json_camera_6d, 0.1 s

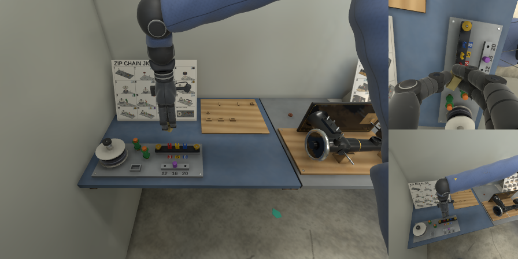R -95 -27 671, 0 76 65, 7 65 -75, 4, tips 0 -14 176, 15 7 177, -15 18 178. Base. Head -5 43. Camera 593, 0 -73 -68
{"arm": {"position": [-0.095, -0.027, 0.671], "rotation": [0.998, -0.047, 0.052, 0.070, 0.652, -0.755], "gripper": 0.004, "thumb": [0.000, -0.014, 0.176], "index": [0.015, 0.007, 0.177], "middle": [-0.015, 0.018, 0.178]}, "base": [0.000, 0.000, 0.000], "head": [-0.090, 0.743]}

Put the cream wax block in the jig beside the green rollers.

{"arm": {"position": [-0.138, 0.001, 0.647], "rotation": [0.982, -0.121, 0.148, 0.191, 0.635, -0.749], "gripper": 0.000, "thumb": [0.000, -0.008, 0.174], "index": [0.015, 0.005, 0.176], "middle": [-0.015, 0.009, 0.175]}, "base": [0.000, 0.000, 0.000], "head": [-0.090, 0.746]}
